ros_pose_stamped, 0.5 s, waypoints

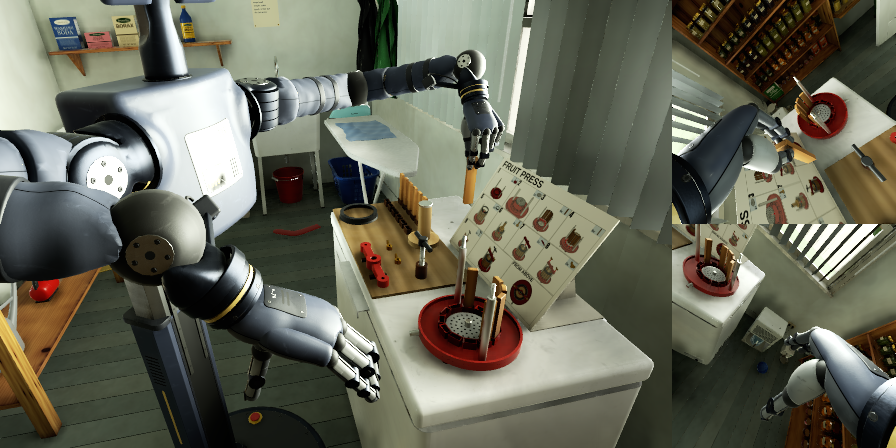R 430 -310 326, 0 0 -100, 87 50 0, 96, tips 15 -12 123, 21 106 124, 4 106 125, -13 107 122, -28 104 102. L 539 369 344, 0 0 -100, -45 89 0, 5, tips 14 -37 124, 23 -56 126, 6 -57 125, -10 -43 56, -22 -42 51. Base. Camera 579 -576 667, -33 82 -46, 93 35 -5
right_pose: {position: {x: 0.4302, y: -0.3105, z: 0.3256}, orientation: {x: -0.502, y: -0.865, z: 0.002, w: 0.001}}
right_gripper: {position: 0.0960}
right_thumb: {thumb_x: 0.0149, thumb_y: -0.0120, thumb_z: 0.1231}
right_index: {index_x: 0.0211, index_y: 0.1056, index_z: 0.1242}
right_middle: {middle_x: 0.0039, middle_y: 0.1063, middle_z: 0.1253}
right_ring: {ring_x: -0.0125, ring_y: 0.1067, ring_z: 0.1216}
right_little: {little_x: -0.0282, little_y: 0.1044, little_z: 0.1022}
left_pose: {position: {x: 0.5392, y: 0.3693, z: 0.3443}, orientation: {x: 0.232, y: -0.973, z: 0.001, w: 0.001}}
left_gripper: {position: 0.0051}
left_thumb: {thumb_x: 0.0143, thumb_y: -0.0369, thumb_z: 0.1239}
left_index: {index_x: 0.0232, index_y: -0.0564, index_z: 0.1258}
left_middle: {middle_x: 0.0057, middle_y: -0.0574, middle_z: 0.1250}
left_ring: {ring_x: -0.0099, ring_y: -0.0430, ring_z: 0.0557}
left_little: {little_x: -0.0219, little_y: -0.0416, little_z: 0.0507}
base: {forward: 0.0000, left: 0.0000, turn_left: 0.000}

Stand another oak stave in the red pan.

right_pose: {position: {x: 0.4301, y: -0.3108, z: 0.3256}, orientation: {x: -0.502, y: -0.865, z: 0.001, w: 0.002}}
left_pose: {position: {x: 0.6017, y: 0.2700, z: 0.3006}, orientation: {x: 0.013, y: -1.000, z: 0.006, w: -0.002}}
left_gripper: {position: 0.0000}
left_thumb: {thumb_x: 0.0158, thumb_y: -0.0518, thumb_z: 0.1183}
left_index: {index_x: 0.0221, index_y: -0.0485, index_z: 0.1230}
left_middle: {middle_x: 0.0056, middle_y: -0.0513, middle_z: 0.1217}
left_ring: {ring_x: -0.0101, ring_y: -0.0432, ring_z: 0.0556}
left_little: {little_x: -0.0216, little_y: -0.0416, little_z: 0.0507}
base: {forward: 0.0001, left: 0.0000, turn_left: -0.001}
